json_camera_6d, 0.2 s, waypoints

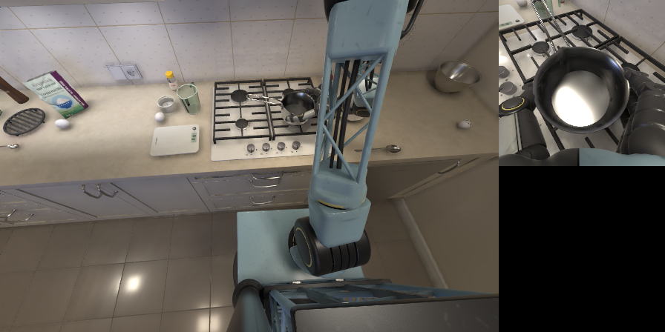R 223 -264 839, -67 -16 72, 58 -73 38, 127, tips 0 -77 177, 30 75 178, 0 73 178, -30 71 178. Base. Camera 713, 0 -49 -87
{"arm": {"position": [0.223, -0.264, 0.839], "rotation": [-0.468, -0.669, -0.578, 0.575, -0.727, 0.376], "gripper": 0.127, "thumb": [0.000, -0.077, 0.177], "index": [0.030, 0.075, 0.178], "middle": [0.000, 0.073, 0.178], "ring": [-0.030, 0.071, 0.178]}, "base": [0.000, 0.000, 0.000]}

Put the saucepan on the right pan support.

{"arm": {"position": [0.243, -0.268, 0.841], "rotation": [-0.465, -0.673, -0.575, 0.582, -0.722, 0.374], "gripper": 0.112, "thumb": [0.000, -0.053, 0.179], "index": [0.030, 0.061, 0.180], "middle": [0.000, 0.059, 0.180], "ring": [-0.030, 0.056, 0.179]}, "base": [0.000, 0.000, 0.000]}
